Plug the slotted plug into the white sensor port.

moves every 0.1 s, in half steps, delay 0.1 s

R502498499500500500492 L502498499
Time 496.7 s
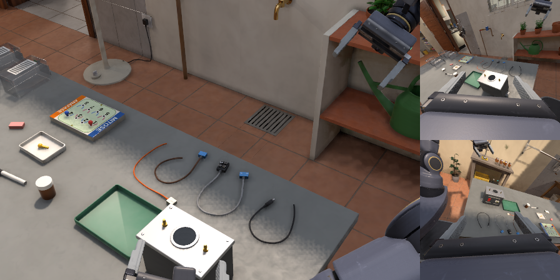C539 R575641472431544442428461557110e656590443 L483642357502530595594531488110e550590316

R499500498506496501500
R494504499511490501484
R484510500524480501500
R473514502537468503481
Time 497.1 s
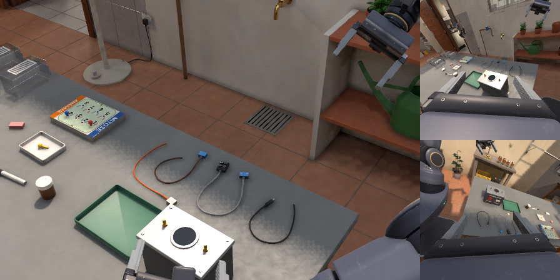C539 R573642472436549441424456547094e654591445 L483642357502530595594531488110e550590316

R464520501544458505500
R461524504548452507492
R461526504548450507500
R463528505545450507492
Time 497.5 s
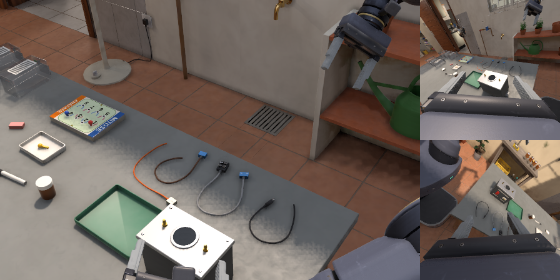C539 R565647473453566442417444502078e645593451 L483642357502530595594531488110e550590316

R460532505542446507500
R458534506539446509492
R460536508536444509500
R462536508535444507492
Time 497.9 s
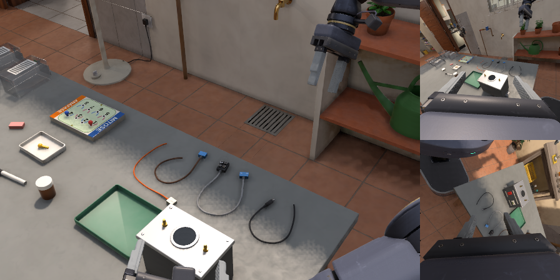C539 R555655474472581448430445453062e633597457 L483642357502530595594531488110e550590316

R461538509535444507500
R462538508533444509492
R462540508530442508500
R461542509529440507500
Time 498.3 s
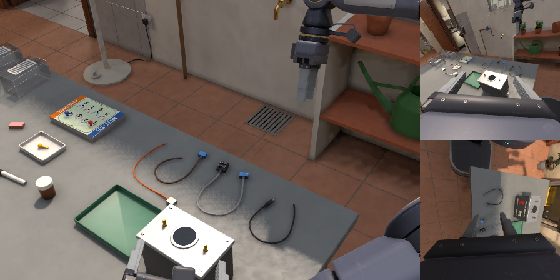C539 R547662476485590459458457420046e624601459 L483642357502530595594531488110e550590316

R462544508528440505500
R462544508527440504500
R465544508527440504500
R465546508524438504500
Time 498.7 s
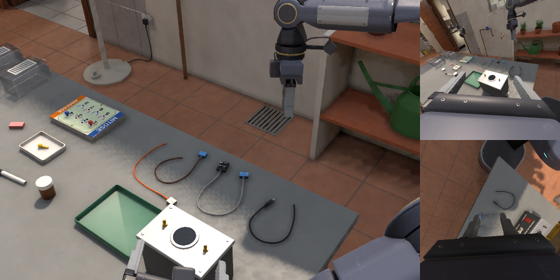C539 R539672478498597474501474403046e612606460 L483642357502530595594531488110e550590316

R465546508523436502500
R468546508521438501500
R467546507521436501500
R470548507521436501500
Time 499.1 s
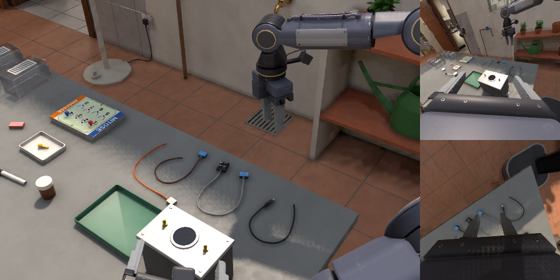C539 R530684480506600493551491415046e600613459 L483642357502530595594531488110e550590316

R471548506522436498500
R473548505520438496500
R473548505520438496500
R474550503520436496500
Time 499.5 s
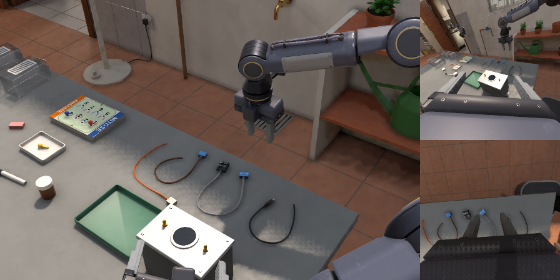C539 R523695481507599512585500448046e593617457 L483642357502530595594531488110e550590316

R473556502519442495500
R469568500515450493500
R470572499509466495500
R478568495504486499500
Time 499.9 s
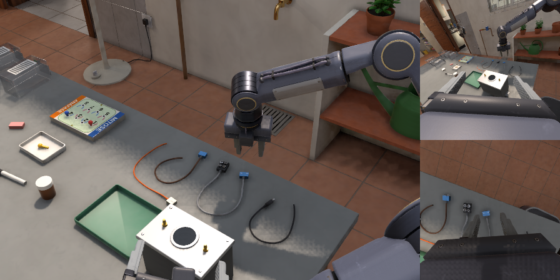C539 R516709481505597524598499482046e586624455 L483642357502530595594531488110e550590316

R488548495
R493532495501500502500
R497516497
hold
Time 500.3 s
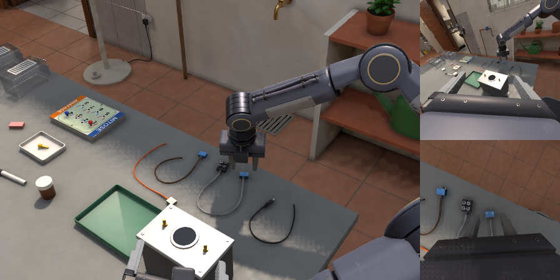C539 R514717480504597526599500483046e583628455 L483642357502530595594531488110e550590316

hold
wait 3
R504496499
hold
hold
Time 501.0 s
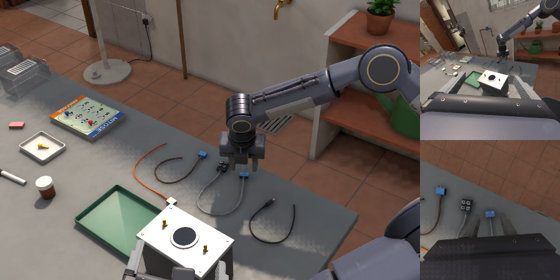C539 R514717480504597525599500483046e583628455 L483642357503530595594531488110e550590316

R503502500500500500496
R503512500
R501524502500500500491
R501528502
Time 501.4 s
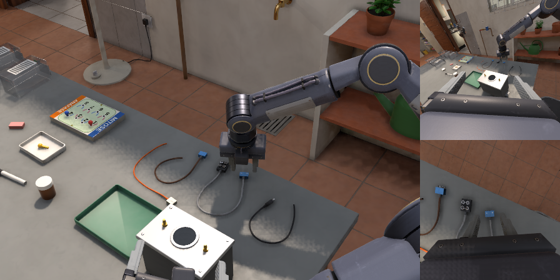C539 R514719480504597526599500483046e582630455 L483642357503530595594531488110e550590316

R503528500500500500489
R503520500
R503512503
R503506503
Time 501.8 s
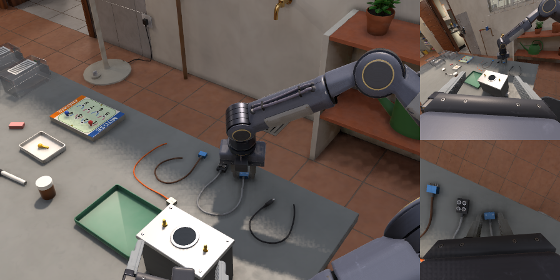C539 R514724480504597525599500483035e581632455 L483642357503530595594531488110e550590316

R503502500
hold
R502498499500500500465
R503498500
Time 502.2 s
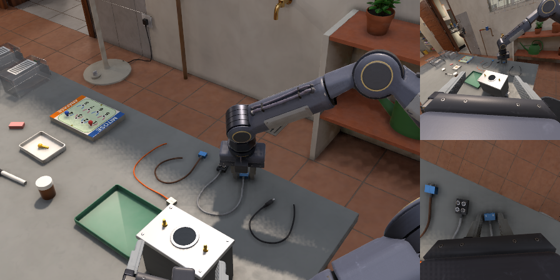C539 R514725481504597526599500483035e581632455 L483642357502530595594531488110e550590316

hold
hold
hold
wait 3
R500484497
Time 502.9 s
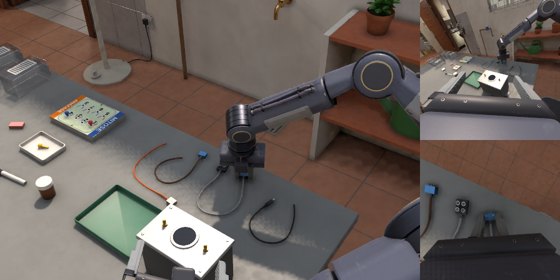C539 R514725481505597525599500483023e581632455 L483642357503530595594531488110e550590316

R501468494500504503500
R496458485496524508500
R491456479496544514500
R488462476496556517500
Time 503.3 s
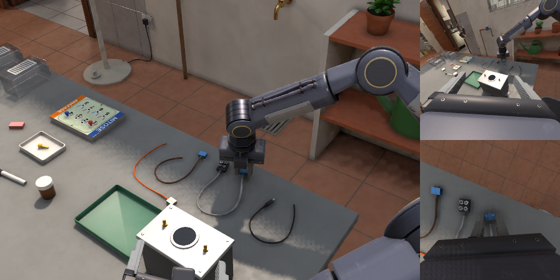C539 R513718478504597524596503472023e582628454 L483642357503530595594531488110e550590316

R489474478494562518500
R491482479491564518500
R489484478490566516500
R490486475492566515500
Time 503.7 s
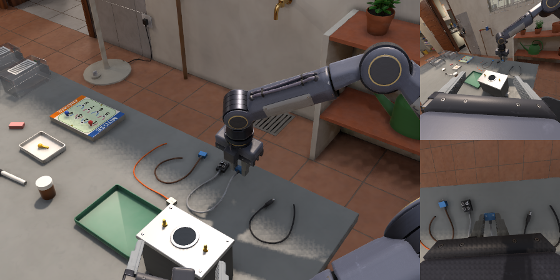C539 R510713473501598518571512431023e582626451 L483642357503530595594531488110e550590316

R490488475492564515500
R487486472490566513500
R487488472489566512500
R487492472491566510500
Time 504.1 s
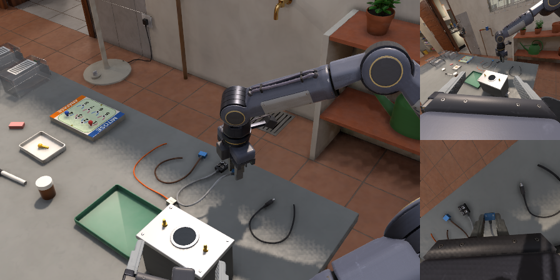C539 R507711468498599512534512407023e581625449 L483642357503530595594531488110e550590316

R486492470491568510500
R484492469489566509500
R484492469488566507500
R484494469488566507500
